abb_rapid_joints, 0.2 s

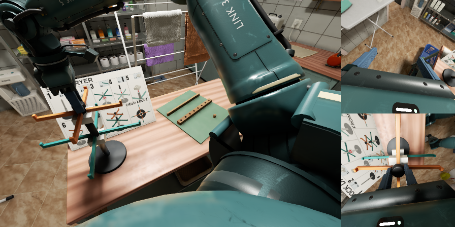R joints 129 13 -129 82 -47 73 153, 500 -77 293, 0 0 -100, -97 25 0, 32. L joints 58 122 -53 138 -108 44 47, 375 445 327, 76 14 -63, 18 -98 0, 110. Torso joints 471. Base. Head -43 44. Camera 89 -57 553, 53 -50 -69, -69 -73 0
T_ROB_R: MoveAbsJ [128.7,13.2,-129.3,82.0,-46.6,72.9,152.8], vmax, fine, tool0;
T_ROB_R: g_MoveTo 32.2;
T_ROB_L: MoveAbsJ [58.5,121.5,-53.4,137.6,-107.7,43.6,47.2], vmax, fine, tool0;
T_ROB_L: g_MoveTo 110.0;
Set_torso [470.7];
Set_base [0.0,0.0,0.0];
Set_head [-43.5,43.5];

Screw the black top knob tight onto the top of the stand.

T_ROB_R: MoveAbsJ [128.8,13.2,-129.4,82.1,-46.8,72.9,153.0], vmax, fine, tool0;
T_ROB_R: g_MoveTo 22.5;
Set_base [0.1,0.0,0.0];
